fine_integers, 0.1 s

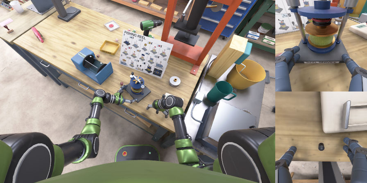R 388 -149 917, -2 -3 -100, -40 -92 4, 124, tips 0 -75 143, 12 66 147, -12 67 147. L 532 40 934, 57 -69 -45, -79 -61 -7, 112, tips 0 65 145, 12 -64 146, -12 -64 146. Base. Camera 94 -3 1802, 46 -1 -89, -2 -100 0
38789,-14904,91686,30421,-6279,-154,12416,0,-7468,14268,1151,6638,14692,-1151,6678,14666,53220,4006,93375,21055,-10947,13497,11228,0,6530,14540,1151,-6401,14641,-1151,-6415,14603,0,0,0

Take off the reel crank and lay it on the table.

38853,-14883,91665,30433,-6250,-147,12183,0,-7057,14530,1152,6837,14643,-1152,6890,14613,52860,4109,92319,21230,-11194,13361,10998,0,6487,14574,1151,-6438,14632,-1152,-6130,14660,-8,-20,-1
